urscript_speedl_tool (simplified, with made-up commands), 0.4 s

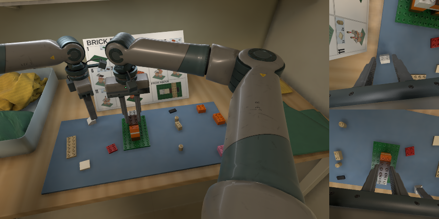R -116 491 501, 0 100 0, -98 0 -20, 31. L -290 526 572, 0 100 0, 47 0 -88, 48. Camera 585, 0 67 74, 100 1 0

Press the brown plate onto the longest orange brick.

right: speedl(in_tool([0.000, 0.000, 0.000, 0.00, 0.00, 0.00]), a=5)
right: rq_move(255)
left: speedl(in_tool([-0.001, 0.001, 0.058, 0.00, 0.00, 0.00]), a=5)
left: rq_move(160)
